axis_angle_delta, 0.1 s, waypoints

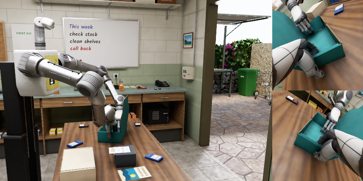R 486 9 41, 0 1 -100, 15 99 1, 14, tips 17 39 132, 25 69 135, 6 70 135, -11 71 131. L 513 231 18, 1 0 -100, -5 100 0, 76, tips 11 -3 134, 25 -100 135, 7 -91 135, -11 -99 131. Base. Camera 689 -1428 619, -2 98 -17, 100 2 0

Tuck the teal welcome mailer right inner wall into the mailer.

right position: 0.2 -0.2 -0.3; rotation: -0.97 -0.04 0.25 0.9; gripper: 0.0; thumb: 0.0 1.4 -0.5; index: -0.2 -1.2 -0.3; middle: 0.0 -0.5 -0.1; ring: 0.0 -0.2 -0.1
left position: -0.1 0.3 -1.0; rotation: 0.94 0.30 -0.18 1.9; gripper: 7.8; thumb: 0.0 0.0 0.0; index: 0.0 0.1 0.0; middle: -0.1 -0.7 0.3; ring: 0.0 -0.1 0.0
base: 0.0 0.0 0.0
